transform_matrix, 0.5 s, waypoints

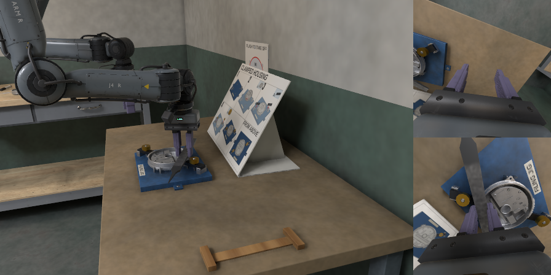R 377 -98 63, 0 0 -100, -94 33 0, 24. L 213 188 141, 0 0 -100, -22 98 0, 60. Base. Camera 300 -1014 431, 15 93 -34, 98 -17 -5
right matrix: -0.327 -0.945 -0.002 0.377 -0.945 0.327 0.000 -0.098 0.001 0.002 -1.000 0.063; gripper: 0.024
left matrix: -0.975 -0.220 0.002 0.213 -0.220 0.975 -0.004 0.188 -0.001 -0.004 -1.000 0.141; gripper: 0.060
base: 0.000 0.000 0.000

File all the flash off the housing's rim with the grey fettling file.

right matrix: -0.319 -0.948 -0.002 0.385 -0.948 0.319 0.009 -0.074 -0.008 0.005 -1.000 0.053; gripper: 0.001
left matrix: -0.975 -0.220 0.002 0.213 -0.220 0.975 -0.004 0.187 -0.001 -0.004 -1.000 0.141
